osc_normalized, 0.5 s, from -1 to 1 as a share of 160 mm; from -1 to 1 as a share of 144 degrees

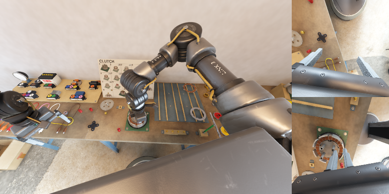R 376 -50 113, 0 0 -100, -100 -7 1, 18. L 386 344 192, 0 0 -100, -68 74 0, 110. Base. Head -15 51. Camera 124 -20 639, 60 -16 -78, -26 -96 0

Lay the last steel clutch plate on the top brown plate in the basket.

[0.037, -0.641, 0.069, 0.000, -0.001, -0.030, 0.53, 0.005, -0.004, -0.001, 0.000, 0.000, 0.000, -1.00, 0.000, 0.000, 0.000, 0.000, 0.000]
